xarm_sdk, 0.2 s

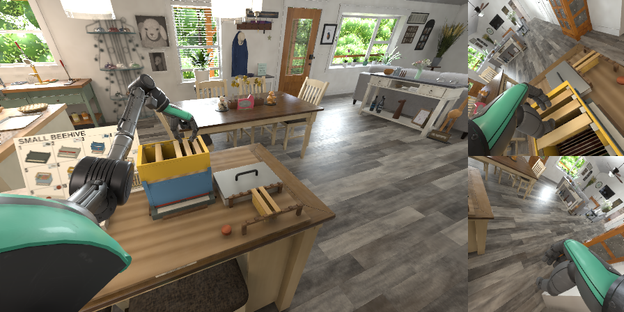R 366 -405 1350, 0 0 -100, 100 -1 0, 34, tips 15 22 124, 21 72 125, 4 72 125, -13 72 122, -27 74 109. L 522 530 1184, 1 0 -100, -80 60 -1, 25, tips 15 -27 124, 24 -67 125, 7 -66 125, -10 -42 64, -22 -39 58. Base. Head 31 32. Camera 79 47 1502, 72 44 -53, 52 -85 0
right.set_servo_cartesian([366.1, -405.0, 1350.1, -179.9, -0.1, 89.7])
right.set_gripper_position(305)
right.move_thumb(15.0, 22.4, 124.4)
right.move_index(20.8, 71.7, 125.4)
right.move_middle(4.4, 71.8, 125.3)
right.move_ring(-12.7, 72.0, 121.9)
right.move_little(-27.3, 73.9, 109.0)
left.set_servo_cartesian([521.6, 530.1, 1183.6, -179.5, 0.2, -126.7])
left.set_gripper_position(218)
left.move_thumb(15.3, -27.1, 124.2)
left.move_index(24.0, -67.0, 125.4)
left.move_middle(6.9, -66.4, 124.9)
left.move_ring(-10.3, -41.7, 63.6)
left.move_little(-21.8, -38.9, 58.0)
base.move(0.0, 0.0, 0.0)
head.move(31.3, 31.9)

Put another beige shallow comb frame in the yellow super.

right.set_servo_cartesian([366.2, -405.2, 1350.0, -179.9, -0.2, 89.7])
right.set_gripper_position(303)
right.move_thumb(15.2, 22.4, 124.4)
right.move_middle(4.4, 71.4, 125.3)
right.move_ring(-12.7, 71.2, 121.9)
right.move_little(-27.3, 74.0, 109.0)
left.set_servo_cartesian([520.8, 529.6, 1195.3, -179.6, 0.1, -126.7])
left.set_gripper_position(220)
left.move_thumb(15.4, -27.0, 124.2)
left.move_index(24.1, -66.5, 125.6)
left.move_middle(6.9, -66.3, 125.0)
left.move_ring(-10.3, -40.7, 64.6)
left.move_little(-21.5, -39.1, 58.4)
base.move(-0.1, 0.1, 0.0)
head.move(31.2, 31.9)
